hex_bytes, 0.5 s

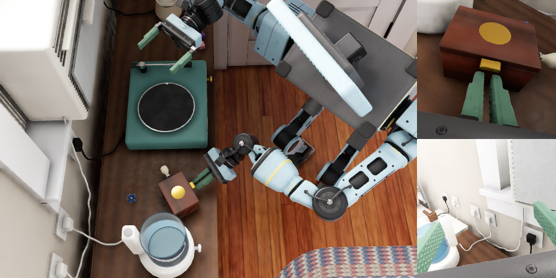R -163 981 739, -66 7 -75, -75 -7 66, 110. L -69 1360 512, -75 49 -44, -50 0 86, 9. Camera 1406, -2 90 44, 100 2 0

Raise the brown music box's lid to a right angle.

8008018008008008000009CA7FF7DF7FE8747FFEA5
